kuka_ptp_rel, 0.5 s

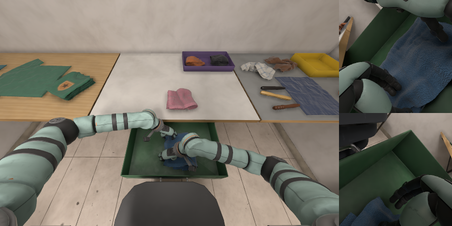R joints 36 33 -61 116 67 -71 4, 299 7 728, 0 0 -100, 2 100 0, 33, tips 13 17 104, 18 62 105, 3 62 105. L joints 62 38 -77 95 91 -47 -17, 415 5 728, 0 0 -100, 2 100 0, 31, tips 13 -17 104, 18 -61 105, 4 -61 105. Torso joints 216. Base. Head 0 45. Camera 155 0 1328, 58 0 -81, 0 -100 0

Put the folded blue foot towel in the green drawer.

R: PTP_REL {A1 0.51, A2 0.14, A3 0.11, A4 0.76, A5 0.44, A6 -0.73, A7 0.98}
R: GRIP(32.2)
L: PTP_REL {A1 0.49, A2 0.44, A3 0.11, A4 0.88, A5 0.11, A6 -0.40, A7 0.87}
L: GRIP(31.9)
